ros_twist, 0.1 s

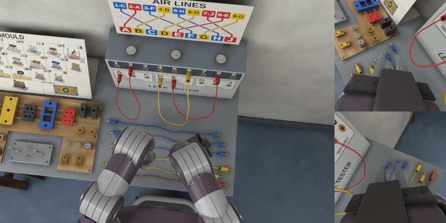R 411 -146 149, 47 -51 -72, -79 -60 -9, 27. L 412 207 129, 47 54 -70, 77 -64 3, 27. Base. Camera 127 -17 1487, 28 3 -96, 11 -99 0

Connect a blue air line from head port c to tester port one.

right_twist: {linear: {x: 0.043, y: -0.036, z: -0.086}, angular: {x: -0.07, y: 0.07, z: -0.69}}
right_gripper: {position: 0.027}
left_twist: {linear: {x: 0.043, y: 0.065, z: -0.063}, angular: {x: 0.06, y: 0.00, z: 0.65}}
left_gripper: {position: 0.027}
cmd_vel: {linear: {x: 0.000, y: 0.000}, angular: {z: 0.00}}
